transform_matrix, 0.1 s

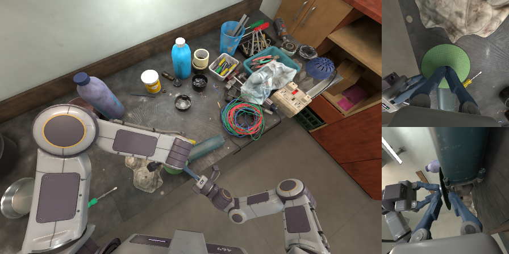R 269 31 69, 53 85 4, 2 3 -100, 13. L 294 79 96, -4 14 -99, 96 29 0, 0. Base. Camera 216 6 690, 36 4 -93, 11 -99 0
right matrix: 0.847 0.022 0.531 0.269 -0.531 0.035 0.846 0.031 0.001 -0.999 0.041 0.069; gripper: 0.013
left matrix: -0.283 0.958 -0.038 0.294 0.948 0.286 0.141 0.079 0.146 0.004 -0.989 0.096; gripper: 0.000
base: 0.000 0.000 0.000

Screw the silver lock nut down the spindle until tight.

right matrix: 0.847 0.022 0.531 0.268 -0.531 0.035 0.847 0.032 0.000 -0.999 0.042 0.069
left matrix: -0.274 0.961 -0.045 0.295 0.950 0.278 0.140 0.083 0.147 -0.005 -0.989 0.095
